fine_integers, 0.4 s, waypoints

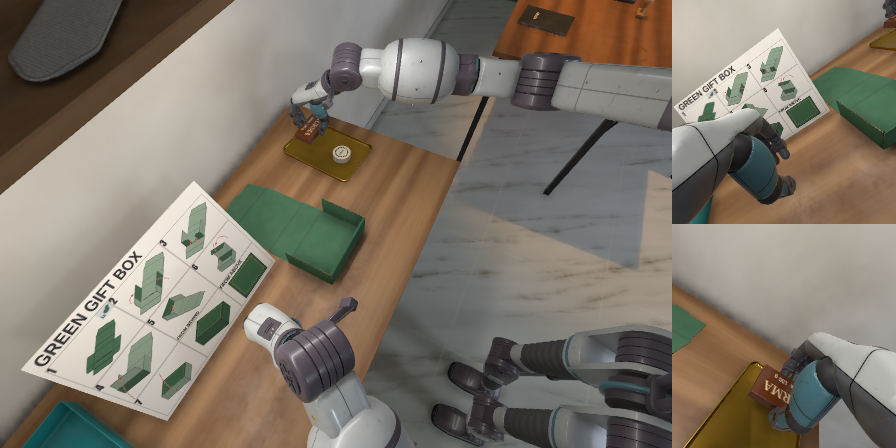R 864 -356 82, 0 1 -100, 100 -3 0, 50, tips 22 21 154, 30 92 155, 6 92 155. L 603 219 119, 1 0 -100, -100 3 -1, 30, tips 21 -33 153, 30 -83 154, 6 -84 154. Base. Camera 415 285 830, 26 -43 -87, -89 -46 -3
86407,-35620,8216,-22524,-21803,-81,5023,2170,2134,15356,3004,9203,15484,573,9191,15465,60273,21921,11851,-21846,22519,-71,3027,2150,-3282,15337,3010,-8322,15418,561,-8375,15415,0,0,0

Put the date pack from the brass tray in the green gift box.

81140,-28555,10810,-16909,-26413,-60,3577,2246,3401,15211,2991,8541,15402,583,8643,15346,60264,21908,11809,-21848,22521,-63,3101,2153,-3249,15330,3008,-8330,15416,563,-8410,15398,9,9,2
